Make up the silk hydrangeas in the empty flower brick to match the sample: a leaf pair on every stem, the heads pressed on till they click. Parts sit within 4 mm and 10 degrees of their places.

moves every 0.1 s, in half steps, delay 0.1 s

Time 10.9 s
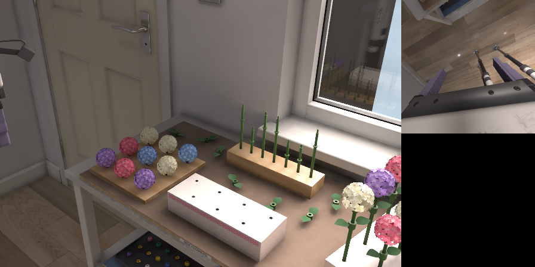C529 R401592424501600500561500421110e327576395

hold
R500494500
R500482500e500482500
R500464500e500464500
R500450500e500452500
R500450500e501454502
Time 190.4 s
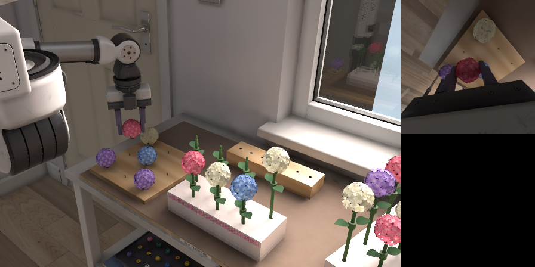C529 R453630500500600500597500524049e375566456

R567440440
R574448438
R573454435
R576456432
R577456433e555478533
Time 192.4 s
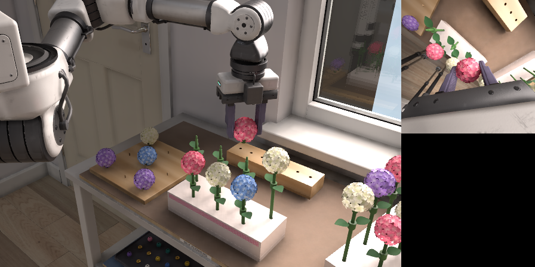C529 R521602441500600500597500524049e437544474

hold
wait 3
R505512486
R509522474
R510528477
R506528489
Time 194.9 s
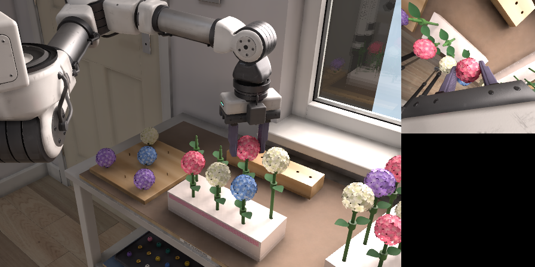C529 R523610437500600500597500524049e441547475

R500488500
hold
hold
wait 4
R500508500500500500509
R499514502500500500510
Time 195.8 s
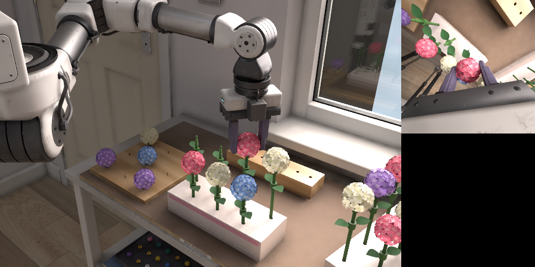C529 R522609437500600500597500524049e441546474

R497512500500500500503
hold
hold
hold
hold
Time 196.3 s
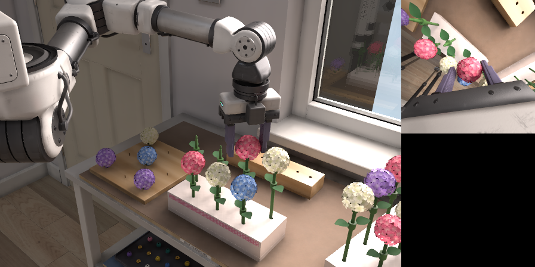C529 R522610437500600500597500524052e440547475

hold
hold
hold
hold
hold
R500480500500500500507
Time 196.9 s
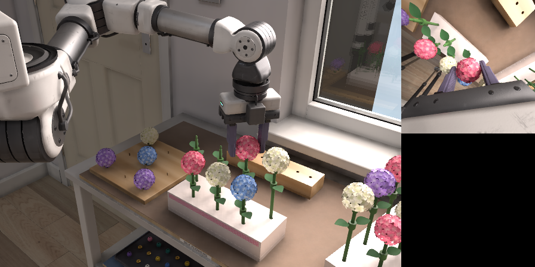C529 R522610437500600500597500524052e440547475

R502458501
R499440502
R492438504500500500512
R468448516
R441468529
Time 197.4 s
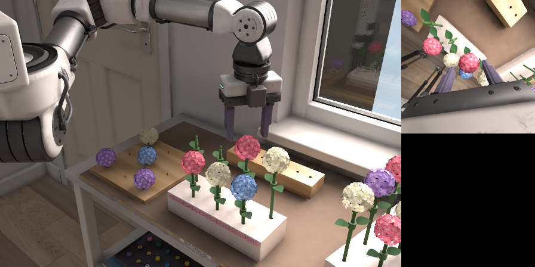C529 R521598438500600500597500524064e436541473

R417496541
R409518545
R405532547499500502500
R407538545
R408544544
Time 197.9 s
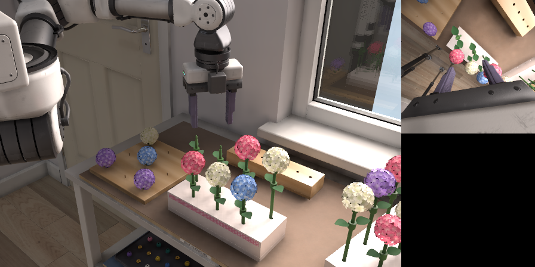C529 R499600449500600500597500524064e409547472

R412550544
R417560541
R425570537
R435580531
R440588530
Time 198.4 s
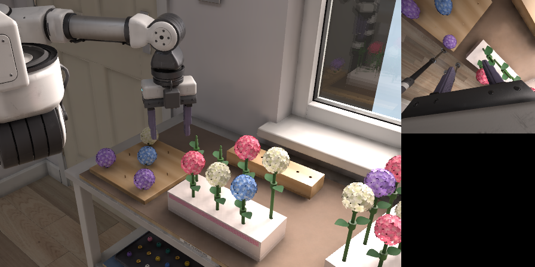C529 R478616459500600500597500525064e386558464

R444590525
R446586525500500500500
R457568521
R472548514
R485524506
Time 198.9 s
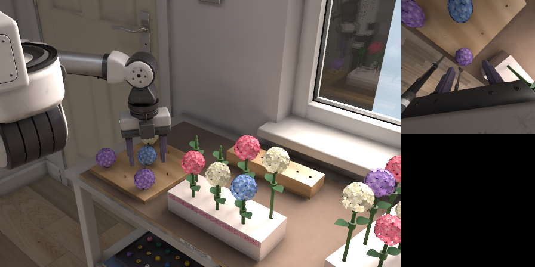C529 R465636465500600500597500525064e375568457

hold
R500500500
R500500500
hold
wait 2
R499514502
